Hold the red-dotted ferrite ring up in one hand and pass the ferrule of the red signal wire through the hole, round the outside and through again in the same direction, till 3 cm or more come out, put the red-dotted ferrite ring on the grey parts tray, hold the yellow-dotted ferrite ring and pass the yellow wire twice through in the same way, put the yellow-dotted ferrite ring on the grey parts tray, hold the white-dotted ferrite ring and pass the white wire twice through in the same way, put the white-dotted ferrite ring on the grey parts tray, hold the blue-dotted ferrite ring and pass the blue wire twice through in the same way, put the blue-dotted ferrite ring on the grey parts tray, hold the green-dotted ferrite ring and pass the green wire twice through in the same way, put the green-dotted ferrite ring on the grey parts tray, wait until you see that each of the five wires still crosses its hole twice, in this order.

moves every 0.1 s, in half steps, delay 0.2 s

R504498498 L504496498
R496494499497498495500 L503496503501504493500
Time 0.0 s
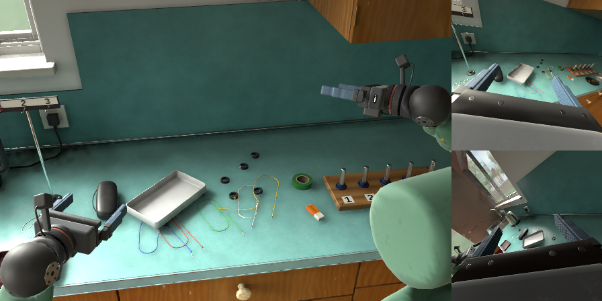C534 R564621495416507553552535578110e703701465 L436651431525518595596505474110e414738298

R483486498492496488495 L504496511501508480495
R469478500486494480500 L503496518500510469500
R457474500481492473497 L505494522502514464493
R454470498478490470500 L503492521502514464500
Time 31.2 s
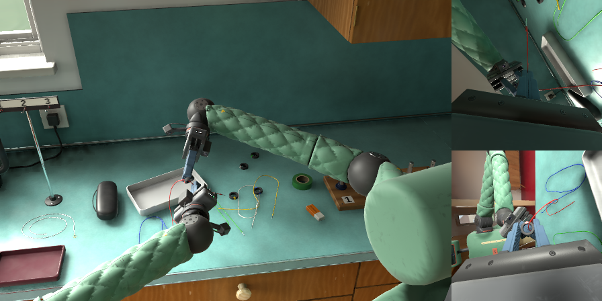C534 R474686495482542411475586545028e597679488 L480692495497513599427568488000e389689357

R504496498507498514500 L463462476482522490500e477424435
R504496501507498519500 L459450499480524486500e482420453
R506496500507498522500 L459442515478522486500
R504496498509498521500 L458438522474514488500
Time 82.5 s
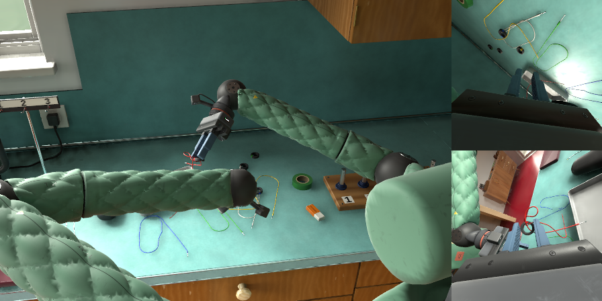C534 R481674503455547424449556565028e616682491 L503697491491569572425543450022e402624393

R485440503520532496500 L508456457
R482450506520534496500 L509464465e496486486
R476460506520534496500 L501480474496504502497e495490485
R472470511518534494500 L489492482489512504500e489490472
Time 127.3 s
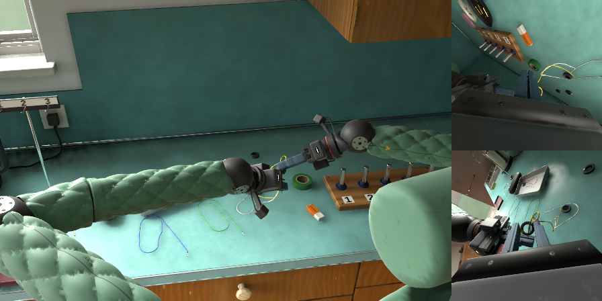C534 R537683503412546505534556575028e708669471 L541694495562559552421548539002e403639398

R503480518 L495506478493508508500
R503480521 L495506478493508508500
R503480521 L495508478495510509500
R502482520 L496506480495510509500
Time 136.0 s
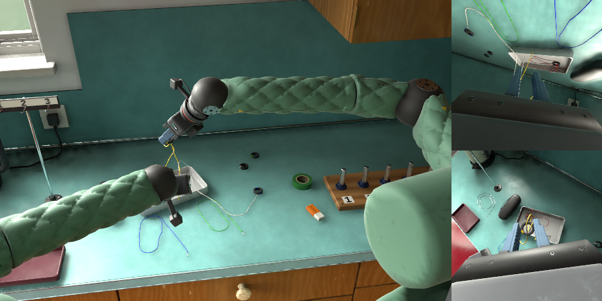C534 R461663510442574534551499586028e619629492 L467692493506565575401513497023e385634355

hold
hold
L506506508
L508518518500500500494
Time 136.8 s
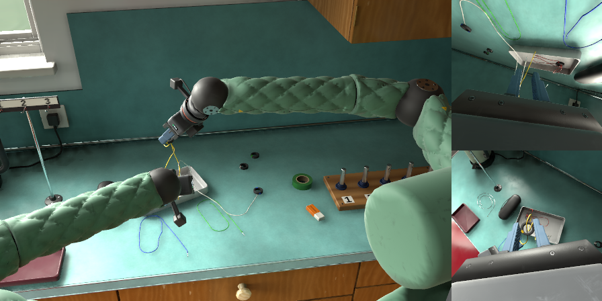C534 R461663510442574534551499586028e619630492 L468696498506563577401514497017e386637360

L508522528500500500500
L506518521
R503496497 L502510513
hold
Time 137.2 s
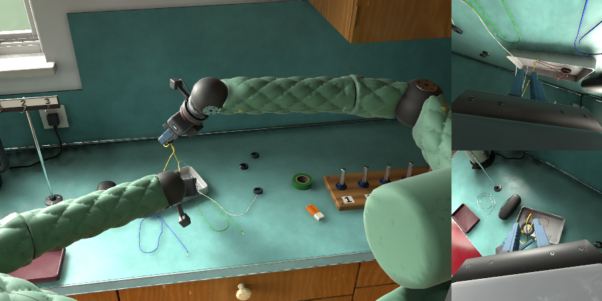C534 R461663510442574534551499586028e619630492 L470703506506563578401513497015e389638368

hold
L504496498500500500485
hold
hold
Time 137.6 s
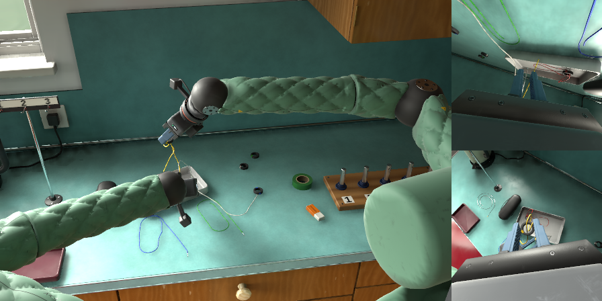C534 R461663510442574534551499586028e619630492 L470705507506563577401514497015e389639370

hold
R503494500
R503482500
R503466500
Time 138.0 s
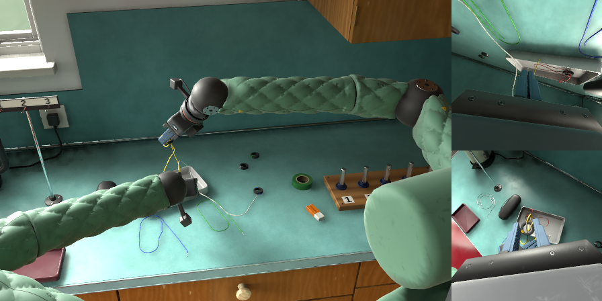C534 R461663510442574534551499586028e619630492 L470705508506563577401514497002e389639370

R502450501
R500442503
R500438503
R502436504
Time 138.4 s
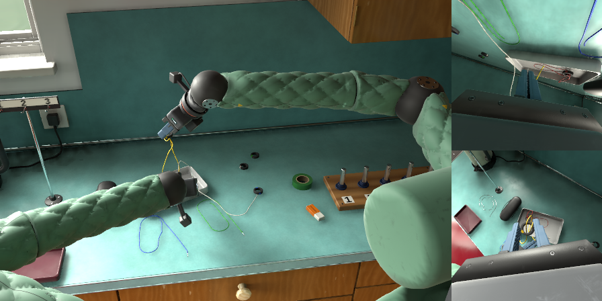C534 R461659510442574534551499586028e619627491 L470705507506563577401514497002e389639370

R503436505
R502438504
R500438503e482480493
R502438504e481476492
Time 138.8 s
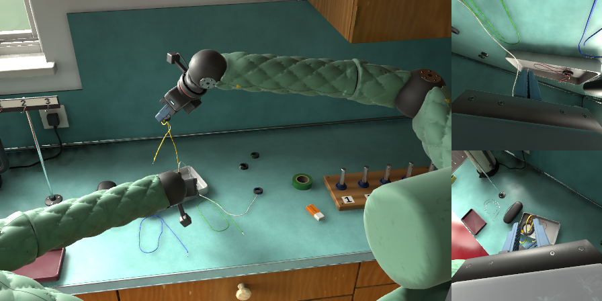C534 R460645512443574534551499586028e618622490 L470705507506563577401514497002e389639370

R503440503
R502448501
R502454501
R502466501
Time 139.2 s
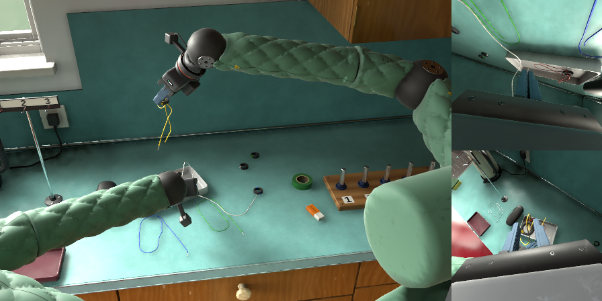C534 R460634513443574534551499586028e617615488 L470705507506563577401514497002e389639370

R503472503
R503480500
R504488498
hold
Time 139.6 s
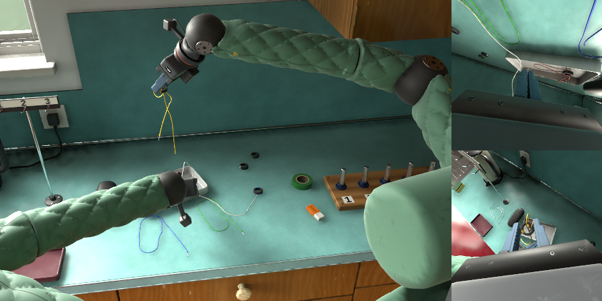C534 R460627514443574534551499586028e615612487 L470705507506563577401514497002e389639370

hold
hold
hold
hold
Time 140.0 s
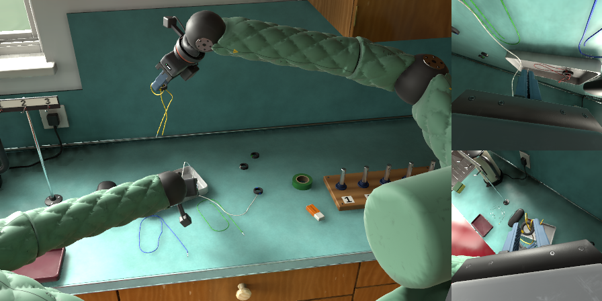C534 R460626514442574534551499586028e615612487 L470705507506563577401514497002e389639370

R503496497 L501496498
hold
hold
R503496497 L503496497
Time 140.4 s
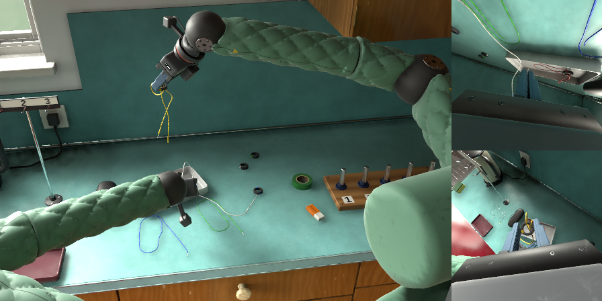C534 R460626514442574534551499586028e615612487 L470705507506563577401514497002e389639370

hold
hold
hold
hold
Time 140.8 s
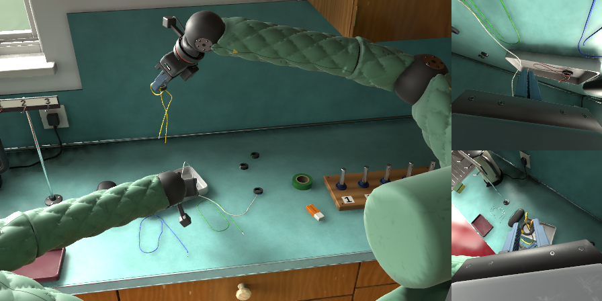C534 R460626514442574534551499586028e615612487 L470705507506563577401514497002e389639370

hold
hold
hold
hold
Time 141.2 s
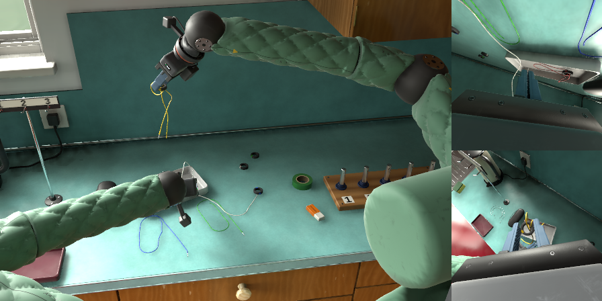C534 R460626514442574534551499586028e615612487 L470705507506563577401514497002e389639370

hold
hold
hold
hold
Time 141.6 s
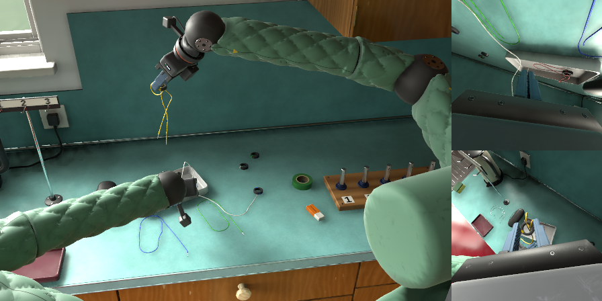C534 R460626514442574534551499586028e615612487 L470705507506563577401514497002e389639370

hold
hold
hold
hold
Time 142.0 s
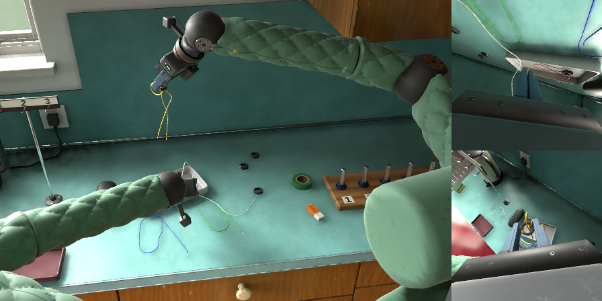C534 R460626514442574534551499586028e615612487 L470705507506563577401514497002e389639370

hold
R501510498 L513498488
R500528500 L526498475502502501500
R496554502500498500500 L540500463500504503500
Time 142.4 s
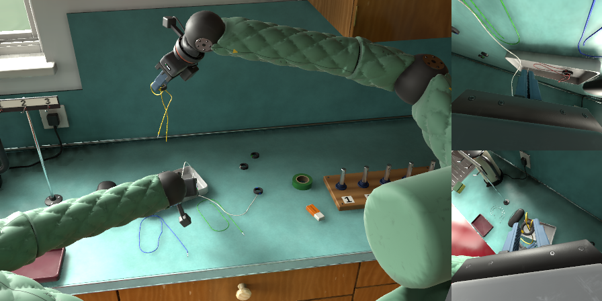C534 R460626514442574534551499586028e615612487 L470705507506563577401514497002e389639370

R493572502 L548500457499506502500e502502507
R492590503499496502500 L552500452499506502500e502500507
R490596505499496502500 L552500452502506501500e500504503
R489606504500496500500 L553500451500506500500
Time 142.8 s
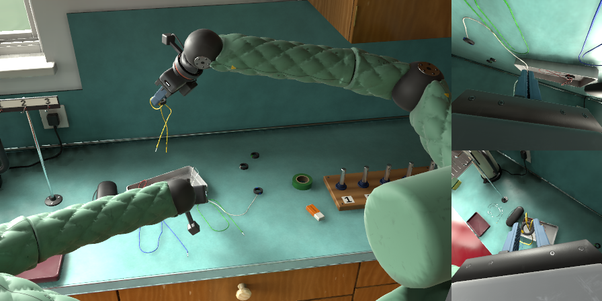C534 R458638514442574534550499587028e615617489 L478705500508563577401513499002e389640369

R487606502500496500500 L550500451499506502500
R487598502500496500500e482558508 L549498452499504502500
R489602504500496500500 L552500452500504503500
R492594503 L545498460502504501500
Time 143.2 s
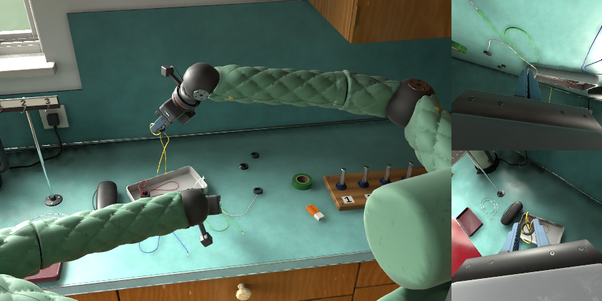C534 R455660515441574532547500588028e614629491 L488706490510563577401512503002e389641369

R495594503500498500500 L536500467500504500500
R494584500 L520500483
R494584500 L509498492
R496578502
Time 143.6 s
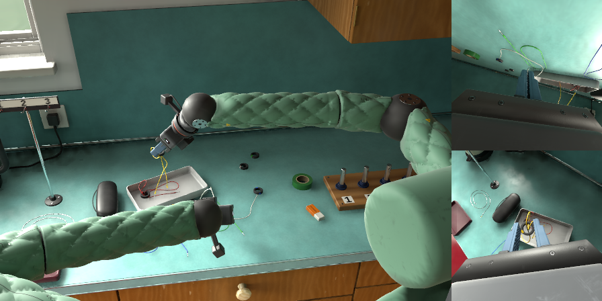C534 R453680516441575530546500589028e612639493 L495706482512563577401511506002e389642370

R497576500e484552500
R498572499e484544497
R498562499
R498556499
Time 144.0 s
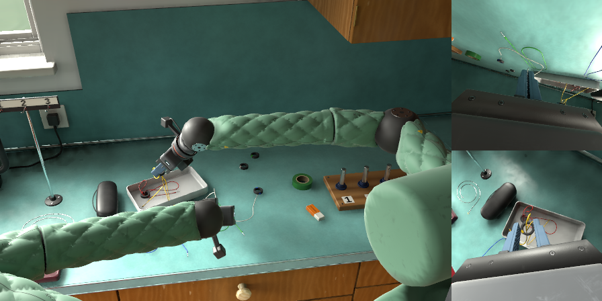C534 R451695517441575530546500589028e611649493 L496706482512563577401511506002e389642370

R497542500
R500540500
R502538501
R500532503
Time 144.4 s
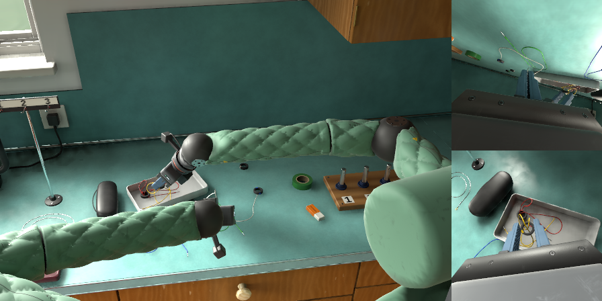C534 R450709517441575530545500589028e610655493 L496706482512563577401511506002e389642370

R500528500
R500520497
R501512498500500500511
R501504498
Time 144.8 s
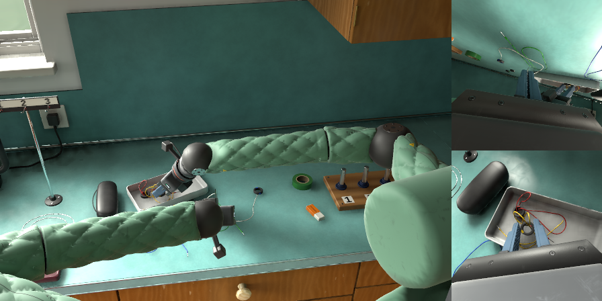C534 R450716518441575530546500589028e609660493 L496706482512563577401511506002e389642370

hold
hold
hold
hold
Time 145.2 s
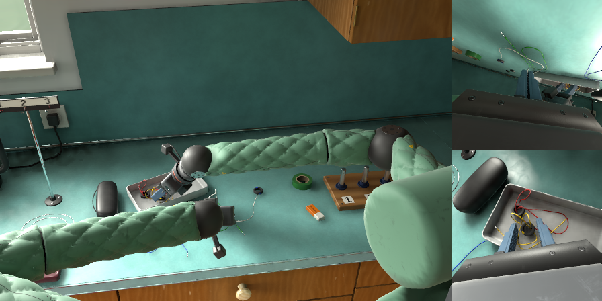C534 R450717518441575530546500589039e608662492 L496706482512563577401511506002e389642370

hold
hold
R504494498
R508482497
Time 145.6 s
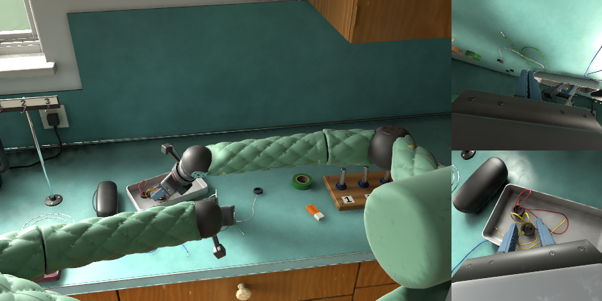C534 R450717518441575530546500589039e608662492 L496706482512563577401511506002e389642370

R514468493
R519450490e509476502
R523440488 Le502498504
R529438491
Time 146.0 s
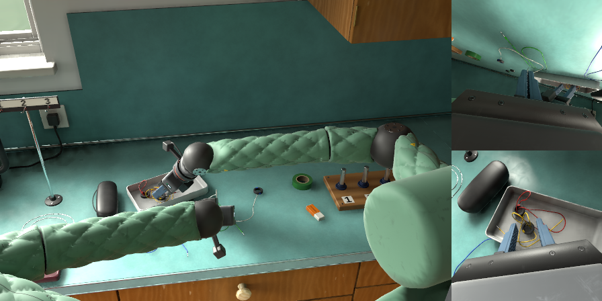C534 R451715517441575530546500589039e610660493 L496706482512563577401511506002e389642370

R539446497500498500505
R559462517
R578482532
R591494544500502500500e574506506
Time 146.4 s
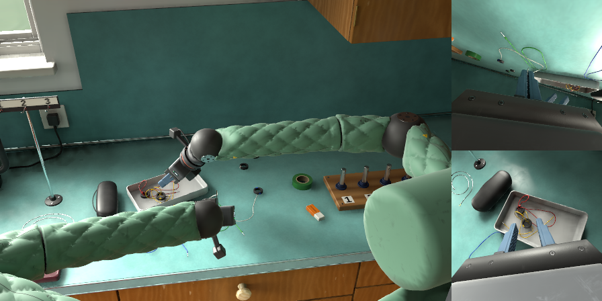C534 R458702516440574530545500589043e616653494 L496706482512563577401511506002e389641370

R597498546e577504503
R599498548e578508501
R597500546e579514500
R597498549e576512497
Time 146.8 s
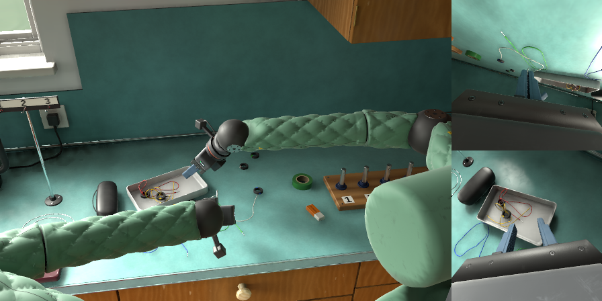C534 R476701525441574531546500589044e633652495 L496706482512563577401511506002e389641370

R599500551e573512494
R597500549e573510492
R600498549e573508489
R602498550e569508488
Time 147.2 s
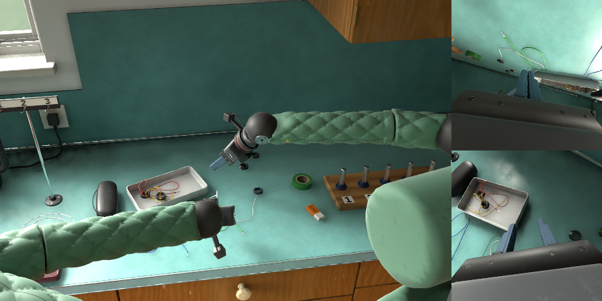C534 R496702535441574531546500589044e651653494 L496706482512563577401511506002e389641370

R597498549500502500500e564510487
R588500544
R577500537
R559500527
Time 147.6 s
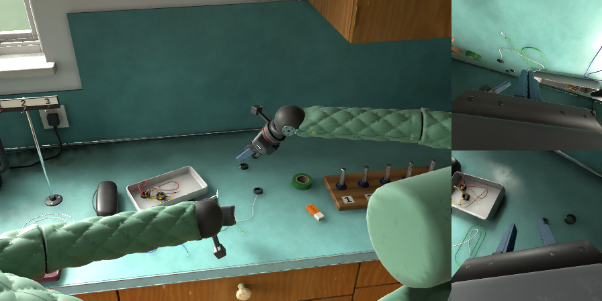C534 R516702546441574531546500589044e667653490 L496706482512563577401511506002e389641370

R543500521
R522498508
hold
hold
